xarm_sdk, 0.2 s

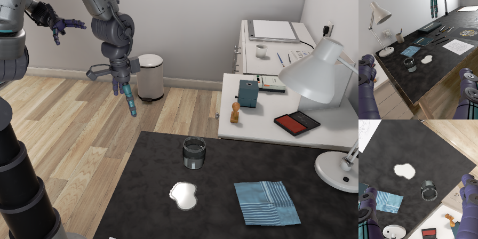R 224 -263 1077, 6 2 -100, 34 94 4, 83, tips 0 -50 96, 8 49 97, -8 49 97. L 331 130 1116, -4 -98 -17, -93 9 -35, 83, tips 0 50 96, 8 -49 97, -8 -49 97. Camera -118 -731 1425, 61 54 -58, 67 -75 0
right.set_servo_cartesian([224.0, -262.9, 1076.5, 177.8, 2.9, 159.7])
right.set_gripper_position(850)
right.move_thumb(0.0, -49.8, 96.1)
right.move_index(7.6, 49.0, 96.9)
right.move_middle(-7.6, 49.0, 96.9)
left.set_servo_cartesian([331.2, 130.2, 1116.0, -116.3, -67.2, -157.6])
left.set_gripper_position(850)
left.move_thumb(0.0, 50.0, 96.0)
left.move_index(7.6, -49.4, 96.7)
left.move_middle(-7.6, -49.4, 96.7)

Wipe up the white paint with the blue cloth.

right.set_servo_cartesian([246.0, -273.3, 1071.3, 174.7, 4.4, 139.0])
left.set_servo_cartesian([331.2, 130.2, 1116.1, -116.3, -67.2, -157.6])
